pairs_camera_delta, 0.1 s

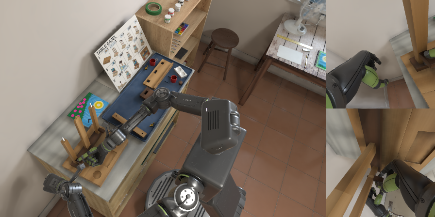R -398 253 1186, -86 37 -34, -9 57 82, 4, tips 16 33 124, 16 60 125, 7 44 65, -10 42 58, -22 41 53. L -491 343 1145, -21 37 90, 90 43 4, 36, tips 15 -12 124, 15 -81 125, 6 -44 74, -10 -40 66, -21 -39 60. Base. Camera 1276, 10 -53 -84

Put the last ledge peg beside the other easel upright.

R: position x=-1 y=-1 z=+1 rotation rx=+0.0 ry=+0.1 rz=+0.1 grip=-4 thumb thumb_x=+2 thumb_y=+9 thumb_z=-2 index index_x=+1 index_y=-7 index_z=-2 middle middle_x=+0 middle_y=+1 middle_z=-2 ring ring_x=+0 ring_y=+0 ring_z=+0 little little_x=+0 little_y=+0 little_z=-1 | L: position x=+0 y=+0 z=+1 thumb thumb_x=+0 thumb_y=+0 thumb_z=+0 index index_x=+0 index_y=+0 index_z=+0 middle middle_x=+0 middle_y=+0 middle_z=+0 ring ring_x=+0 ring_y=+0 ring_z=+0 little little_x=+0 little_y=+0 little_z=+0 | base forward=+0 left=+0 turn_left=+0.0
